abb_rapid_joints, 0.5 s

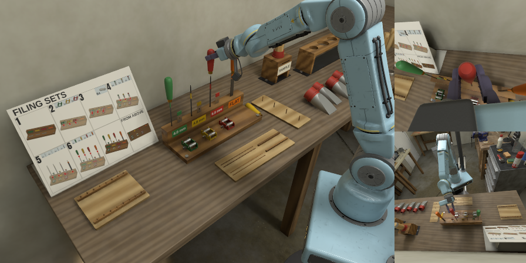R joints 13 19 -14 108 105 22 -122, 634 -212 301, 86 -13 -50, -15 -99 0, 25. Torso joints 478. Camera 260 765 819, 31 -71 -63, -92 -39 -1
MoveAbsJ [13.3,19.3,-14.2,108.2,104.8,22.3,-122.3], vmax, fine, tool0;
g_MoveTo 25.5;
Set_torso [478.2];

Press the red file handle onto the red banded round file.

MoveAbsJ [12.8,20.0,-15.1,108.7,107.2,23.3,-125.2], vmax, fine, tool0;
g_MoveTo 0.0;
